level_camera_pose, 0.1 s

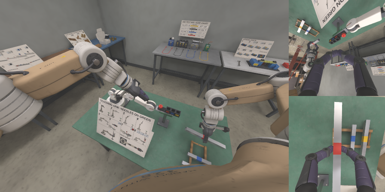R 367 599 229, 22 97 -10, -42 0 -91, 13, tips 0 -14 145, 0 15 146. L 11 365 344, 56 80 22, -40 3 92, 0, tips 0 8 146, 0 -1 145. Base. Camera 761, 0 72 70, 100 0 0
R592650307522597490458500409013t500500500i500500500 L503591336556580522460503592000t500500500i500500500 B500500500

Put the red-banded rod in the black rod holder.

R590637313502600499458500409000t500528483i500459473 L503591336555580522460503591000t500470481i500537470
